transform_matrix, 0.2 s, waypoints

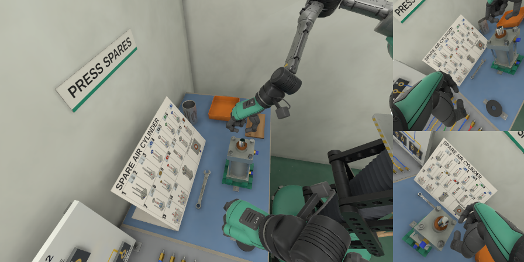R 484 1 223, -1 1 -100, 99 14 -1, 9, tips 17 29 106, 18 64 108, 7 43 74, -9 40 66, -22 39 59. L 449 309 235, 1 -1 -100, -91 42 -1, 8, tips 18 -31 107, 18 -63 108, 6 -44 74, -10 -40 66, -22 -39 59. Base. Camera 475 452 729, 25 -63 -74, -96 -26 -10
right matrix: -0.140 0.990 -0.011 0.484 0.990 0.140 0.012 0.001 0.013 -0.009 -1.000 0.223; gripper: 0.009; thumb: 0.017 0.029 0.106; index: 0.018 0.064 0.108; middle: 0.007 0.043 0.074; ring: -0.009 0.040 0.066; little: -0.022 0.039 0.059
left matrix: -0.424 -0.906 0.008 0.449 -0.906 0.424 -0.009 0.309 0.004 -0.011 -1.000 0.235; gripper: 0.008; thumb: 0.018 -0.031 0.107; index: 0.018 -0.063 0.108; middle: 0.006 -0.044 0.074; ring: -0.010 -0.040 0.066; little: -0.022 -0.039 0.059
base: 0.000 0.000 0.000

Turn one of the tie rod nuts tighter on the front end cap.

right matrix: 0.141 0.990 -0.011 0.464 0.990 -0.141 0.006 0.001 0.004 -0.012 -1.000 0.218; thumb: 0.017 0.030 0.107; middle: 0.007 0.043 0.073
left thumb: 0.019 -0.030 0.107; index: 0.018 -0.064 0.108
